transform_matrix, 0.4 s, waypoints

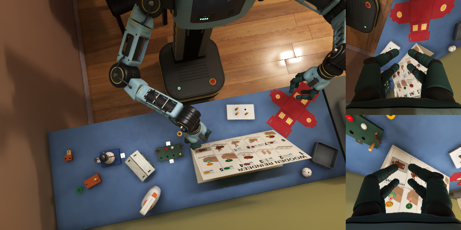R 552 -143 876, 30 21 -93, -54 84 1, 19, tips 18 -18 131, 19 17 131, -19 17 131, -19 -17 131. L 450 266 968, 16 -22 -96, 86 51 3, 17, tips 18 17 131, 19 -16 131, -19 -17 131, -19 16 131. Base. Camera 607 -270 1869, -18 4 -98, 20 98 0
right matrix: -0.783 -0.543 0.302 0.552 -0.501 0.839 0.211 -0.143 -0.368 0.014 -0.930 0.876; gripper: 0.019; thumb: 0.018 -0.018 0.131; index: 0.019 0.017 0.131; middle: -0.019 0.017 0.131; ring: -0.019 -0.017 0.131
left matrix: -0.489 0.857 0.162 0.450 0.828 0.515 -0.221 0.266 -0.273 0.026 -0.962 0.968; gripper: 0.017; thumb: 0.018 0.017 0.131; index: 0.019 -0.016 0.131; middle: -0.019 -0.017 0.131; ring: -0.019 0.016 0.131
base: 0.000 0.000 0.000

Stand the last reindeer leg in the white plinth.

right matrix: -0.789 -0.532 0.307 0.601 -0.493 0.847 0.200 -0.216 -0.367 0.007 -0.930 0.847
left matrix: -0.498 0.851 0.168 0.450 0.821 0.525 -0.224 0.267 -0.278 0.027 -0.960 0.968; ring: -0.019 0.017 0.131
